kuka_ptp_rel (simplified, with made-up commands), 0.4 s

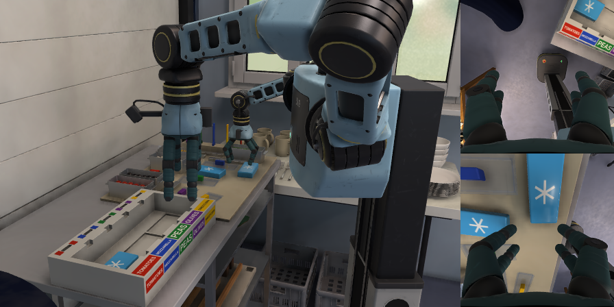R joints 82 120 -105 101 -90 68 -3, 215 -604 86, 0 1 -100, -96 27 1, 61, tips 19 -39 131, 19 39 131, -19 39 131, -19 -38 131. L joints -11 131 33 127 -48 79 -42, 347 220 338, 0 0 -100, 0 -100 0, 112, tips 19 66 131, 19 -66 131, -19 -66 131, -19 66 131. Torso joints 786. Base. Camera 279 931 619, -2 -95 -32, -100 1 1

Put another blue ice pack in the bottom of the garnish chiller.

R: PTP_REL {A1 2.59, A2 -2.86, A3 -5.84, A4 -10.94, A5 3.24, A6 -2.87, A7 -9.19}
R: GRIP(61.7)
L: PTP_REL {A1 -0.07, A2 -0.09, A3 -0.14, A4 0.17, A5 -0.20, A6 -0.19, A7 0.06}
SET_torso({t1 1.4})
